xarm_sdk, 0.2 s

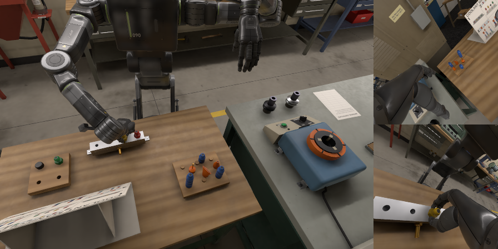R 443 -101 897, -1 -1 -100, -99 13 1, 20, tips 17 30 124, 24 64 125, 6 64 125, -10 43 56, -22 42 51. L 336 351 1223, 0 0 -100, -100 0 0, 96, tips 15 12 123, 21 -106 124, 4 -106 125, -13 -107 122, -28 -104 102. Base. Camera 967 98 1640, -62 9 -78, 7 100 6
right.set_servo_cartesian([443.1, -100.6, 897.5, 179.6, -0.4, -97.3])
right.set_gripper_position(175)
right.move_thumb(16.6, 29.6, 123.9)
right.move_index(23.7, 64.5, 125.1)
right.move_middle(5.9, 64.3, 124.7)
right.move_ring(-10.5, 43.4, 55.5)
right.move_little(-22.1, 41.6, 50.8)
left.set_servo_cartesian([335.6, 351.1, 1222.8, 179.8, -0.1, -90.1])
left.set_gripper_position(850)
left.move_thumb(15.0, 12.0, 123.1)
left.move_index(21.1, -105.6, 124.2)
left.move_middle(4.0, -106.2, 125.3)
left.move_ring(-12.5, -106.9, 121.5)
left.move_little(-28.1, -104.4, 102.2)
base.move(0.0, 0.0, 0.0)

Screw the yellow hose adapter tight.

right.set_servo_cartesian([443.7, -100.7, 896.7, 180.0, 0.2, -127.3])
right.set_gripper_position(41)
right.move_thumb(16.6, 49.6, 116.9)
right.move_index(21.7, 52.5, 121.1)
right.move_middle(5.9, 53.8, 120.7)
right.move_ring(-10.7, 43.7, 55.3)
right.move_little(-21.5, 41.1, 51.5)
left.set_servo_cartesian([335.2, 351.0, 1222.9, 179.8, 0.0, -90.0])
base.move(0.1, 0.1, 0.0)
